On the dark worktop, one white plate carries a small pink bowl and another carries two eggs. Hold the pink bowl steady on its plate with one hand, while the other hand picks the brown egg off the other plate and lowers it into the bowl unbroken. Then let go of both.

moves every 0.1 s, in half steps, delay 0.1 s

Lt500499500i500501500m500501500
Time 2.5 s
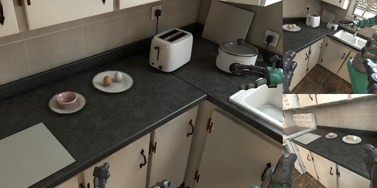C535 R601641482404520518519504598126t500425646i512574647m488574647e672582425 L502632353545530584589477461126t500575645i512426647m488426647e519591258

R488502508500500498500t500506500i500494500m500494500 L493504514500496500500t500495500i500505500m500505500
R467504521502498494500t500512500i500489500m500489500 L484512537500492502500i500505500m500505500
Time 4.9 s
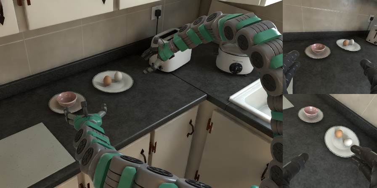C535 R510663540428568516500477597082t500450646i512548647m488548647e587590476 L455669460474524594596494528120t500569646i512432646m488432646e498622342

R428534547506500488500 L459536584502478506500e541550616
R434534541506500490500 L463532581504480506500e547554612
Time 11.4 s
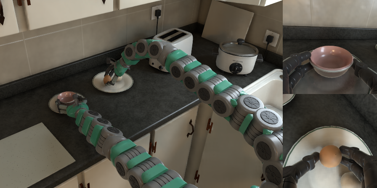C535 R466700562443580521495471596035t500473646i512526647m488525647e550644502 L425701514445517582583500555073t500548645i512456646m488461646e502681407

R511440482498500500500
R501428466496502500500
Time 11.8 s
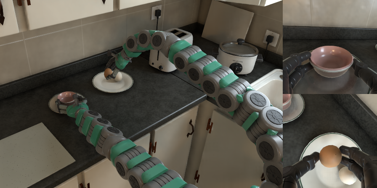C535 R467685556443579521496472596035t500473646i512526647m488525647e552632498 L425701514445517582583500555073t500548645i512456646m488461646e502681407

R435478429498502500500
R425490425498502500500
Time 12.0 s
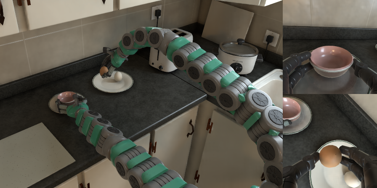C535 R461681549443580521497473596035t500473646i512526647m488525647e549626493 L425701514445517582583500555073t500548645i512456646m488461646e502681407

R425494425498502500500
R423496425498502500500 L500500500
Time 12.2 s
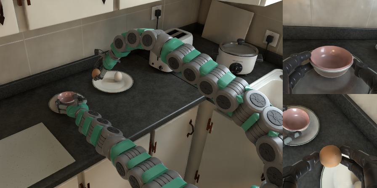C535 R453680541443580521497473596035t500473646i512526647m488525647e543626488 L425701514445517582583500555073t500548645i512456646m488461646e502681407

R423498425498504500500
R423498427498504502500
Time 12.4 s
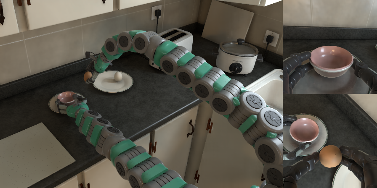C535 R445680532444580520498474597035t500473646i512526647m488525647e537626483 L425701514445517582583500555073t500548645i512456646m488461646e502681407

R425498429 L500500500
R432510439e445550468
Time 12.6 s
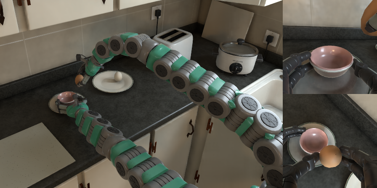C535 R436679524443580521500475597035t500473646i512526647m488525647e531628477 L425701514445517582583500555073t500548645i512456646m488461646e502681407

R442526454e447564476
R459528476500500502500
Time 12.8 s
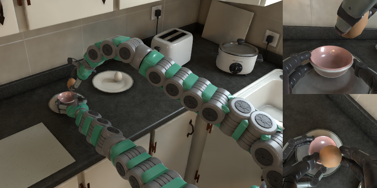C535 R429681518444580521500475597035t500473646i512526647m488525647e524633474 L425701514445517582583500555073t500548645i512456646m488461646e502681407

R476532491
R490520502
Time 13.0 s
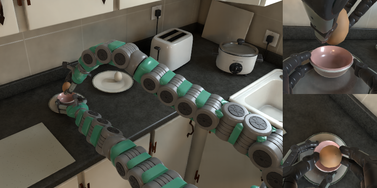C535 R425685516443580520500475597035t500473646i512526647m488525647e520639472 L425701514445517582583500555073t500548645i512456646m488461646e502681407

hold
R500500500
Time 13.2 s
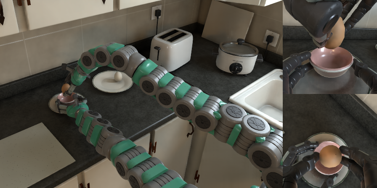C535 R424686516443580520500475597035t500473646i512526647m488525647e519642472 L425701514445517582583500555073t500548645i512456646m488461646e502681407

hold
R500504500
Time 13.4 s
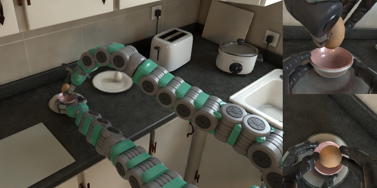C535 R424686516443580520500475597035t500473646i512526647m488525647e519642472 L425701514445517582583500555073t500548645i512456646m488461646e502681407

R496518504e494504498
R494534510e488510496
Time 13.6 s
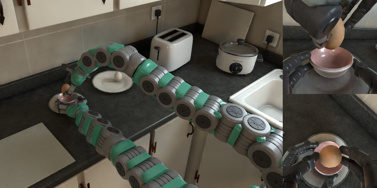C535 R424687516443580520500475597035t500473646i512526647m488525647e519642472 L425701514445517582583500555073t500548645i512456646m488461646e502681407

R492540510
R490538510e486536497
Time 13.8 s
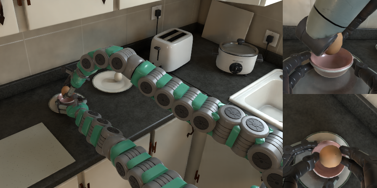C535 R423691517443580520500476597035t500473646i512526647m488525647e517643471 L425701514445517582583500555073t500548645i512456646m488461646e502681407

R492530506e486528495
R494518504e490512494
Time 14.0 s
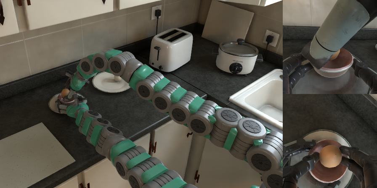C535 R422696518443580520500476597035t500473646i512526647m488525647e516647472 L425701514445517582583500555073t500548645i512456646m488461646e502681407

R498508504e494508496
R496504500e494512496
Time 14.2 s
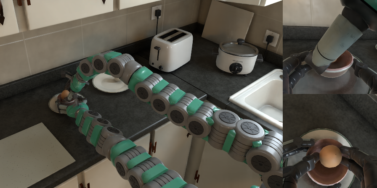C535 R422697519443580520500476597035t500473646i512526647m488525647e515649471 L425701514445517582583500555072t500548645i512456646m488461646e502681407

Re496508498
R498502500
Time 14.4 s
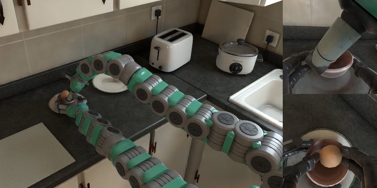C535 R422697519443580520500475597035t500473646i512526647m488525647e514651471 L425701514445517582583500555072t500548645i512456646m488461646e502681407

R500502500500502500500
R500502500
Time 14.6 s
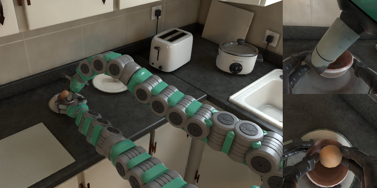C535 R422697519443580520500475597035t500473646i512526647m488525647e514651471 L425701514445517582583500555072t500548645i512456646m488461646e502681407

hold
Rt500505499i500496499m500496499
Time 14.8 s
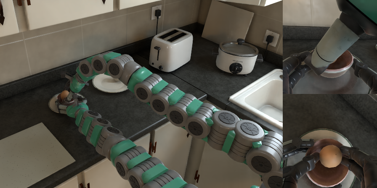C535 R422697519443580520501476597035t500473646i512526647m488525647e514650471 L425701514445517582583500555072t500548645i512456646m488461646e502681407

Rt500502500i500498500m500499500
R500500502t500499500i500501500m500501500
Rt500498500i500501500m500501500
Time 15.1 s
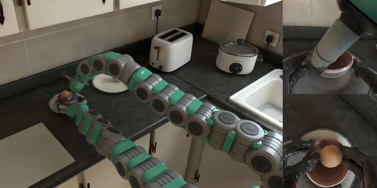C535 R422697519443580520501476597036t500473646i512527647m488526647e514650471 L425701514445517582583500556072t500548645i512456646m488461646e502681407

Rt500498500i500501500m500502500
Rt500498500i500501500
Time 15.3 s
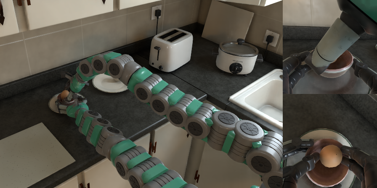C535 R422697519443580520501476597038t500472646i512528647m488526647e514650471 L425701514445517582583500556072t500548645i512456646m488461646e502681407

Rt500497500
Rt500496500i500501500m500502500
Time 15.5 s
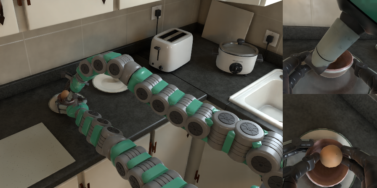C535 R422697519443580521501476597038t500472646i512529647m488527647e514650471 L425701514445517582583500556072t500548645i512456646m488461646e502681407

R500500500t500494500i500502500m500504500
Rt500493500m500505500
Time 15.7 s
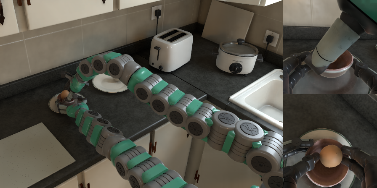C535 R422697519443580521501476597038t500472645i512529647m488526647e514650471 L425701514445517582583500556072t500548645i512456646m488461646e502681407

R500500500
Rt500493500m500506500
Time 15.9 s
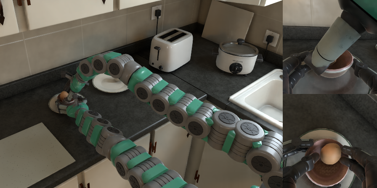C535 R422697519443580521501476597040t500471645i512530647m488527646e514649471 L425701514445517582583500556072t500548645i512456646m488461646e502681407

Rt500493501
Rt500493501m500507501
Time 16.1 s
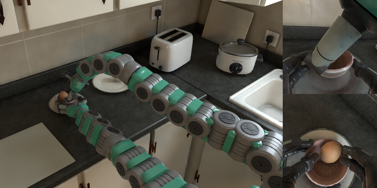C535 R422697519443580521501476597041t500470645i512530647m488527646e515649471 L425701514445517582583500556072t500548645i512456646m488461646e502681407

R500498500t500492501
R500496498m500508501e492522496
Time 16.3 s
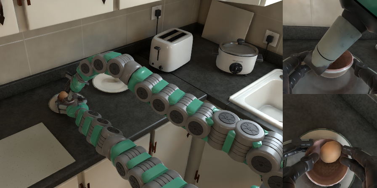C535 R422697519443580520501476597042t500470645i512530647m488527646e515649471 L425701514445517582583500555072t500548645i512456646m488461646e502681407

Rt500492501m500508501
Rt500494501
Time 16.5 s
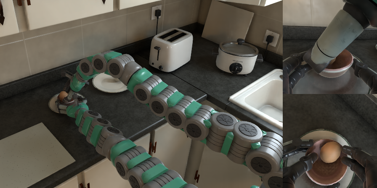C535 R422696519443580520501476597046t500467645i512530647m488531647e514651471 L425701514445517582583500556072t500548645i512456646m488461646e502681407

Rt500498501m500502501
Rt500502500i500497499m500499500
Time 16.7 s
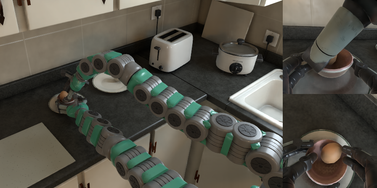C535 R422696519443580521501476597047t500467645i512530647m488532647e514651470 L425701514445517582583500556072t500548645i512456646m488461646e502681407

R500504500t500503500i500496499m500497500 Lt500496500i500503500m500504500
R502494500i500498499m500497499 Lt500499500i500501500m500501500
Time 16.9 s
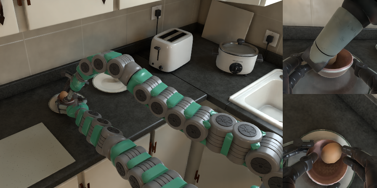C535 R422696519443580521501476597045t500469645i512529647m488532647e514652470 L425701514445517582583500556072t500548645i512456646m488461646e502681407

R506478498t500499500i500502500m500500499 Lt500501500i500499500m500499500
R512458496t500496500i500504500m500502500 Lt500501500i500499500m500499500
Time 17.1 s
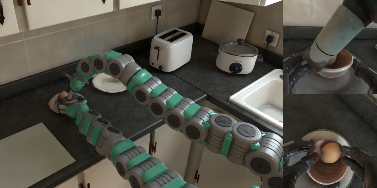C535 R422695519443580520501476597042t500470645i512528646m488530646e514652470 L425701514445517582583500555074t500549645i512455646m488461646e502681407

R520446493 Lt500502500i500498500m500498500
R530436491 Lt500503500i500497500m500497500
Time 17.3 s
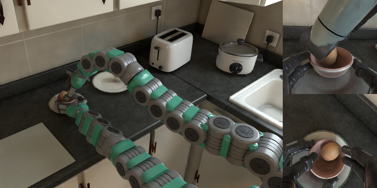C535 R424690518443580521501475597046t500468645i512531646m488531646e514653470 L425701514445517582583500555075t500550645i512454646m488460646e502681407

R543436488e512492494 Lt500506500i500494500m500493500
R553436486m500501500e516486491 L500502498t500509500i500491500m500485500
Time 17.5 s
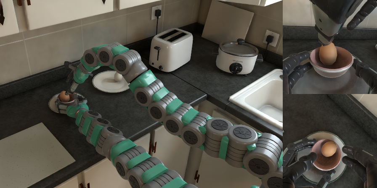C535 R428683517443579521501475597048t500466645i512532646m488532646e515654471 L425701514445517582583500555079t500551645i512453646m488458646e502681407

R567436487e526480491 L504502494500500498500t500505500
R569444489e534476493 L508498488e530500505
